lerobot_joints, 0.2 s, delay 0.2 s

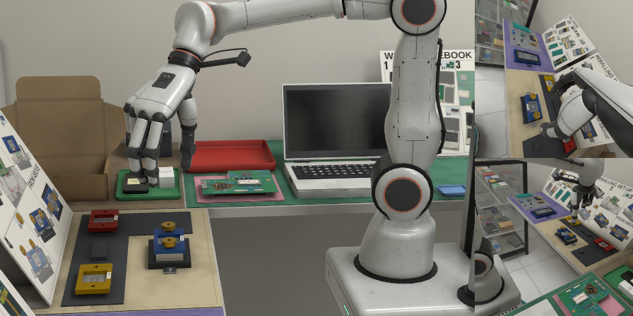R joints 14 -7 109 15 76 -97, 525 15 168, 1 0 -100, 65 76 0, 89, tips 21 12 176, 34 122 178, 9 122 178, -14 57 94, -30 55 84. Torso joints 275. Base. Camera 550 1448 648, -10 -95 -31, -99 11 1
{"j1.pos": 14.3, "j2.pos": -7.0, "j3.pos": 108.7, "j4.pos": 15.2, "j5.pos": 76.3, "j6.pos": -97.4, "grip.pos": 65, "thumb_x.pos": 21.0, "thumb_y.pos": 11.7, "thumb_z.pos": 176.3, "index_x.pos": 33.9, "index_y.pos": 122.1, "index_z.pos": 177.8, "middle_x.pos": 9.2, "middle_y.pos": 122.2, "middle_z.pos": 177.7, "ring_x.pos": -13.9, "ring_y.pos": 56.9, "ring_z.pos": 93.8, "little_x.pos": -30.5, "little_y.pos": 55.1, "little_z.pos": 84.4, "t1.pos": 274.5, "forward.pos": 0.0, "left.pos": 0.0, "turn_left.pos": 0.0}

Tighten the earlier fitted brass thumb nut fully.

{"j1.pos": 14.2, "j2.pos": -6.8, "j3.pos": 107.9, "j4.pos": 14.6, "j5.pos": 77.3, "j6.pos": -97.1, "grip.pos": 100, "thumb_x.pos": 21.5, "thumb_y.pos": -13.9, "thumb_z.pos": 175.9, "index_x.pos": 34.0, "index_y.pos": 147.1, "index_z.pos": 177.4, "middle_x.pos": 9.2, "middle_y.pos": 147.6, "middle_z.pos": 177.8, "ring_x.pos": -14.0, "ring_y.pos": 56.8, "ring_z.pos": 93.6, "little_x.pos": -30.2, "little_y.pos": 55.1, "little_z.pos": 84.4, "t1.pos": 274.5, "forward.pos": 0.1, "left.pos": 0.0, "turn_left.pos": 0.0}
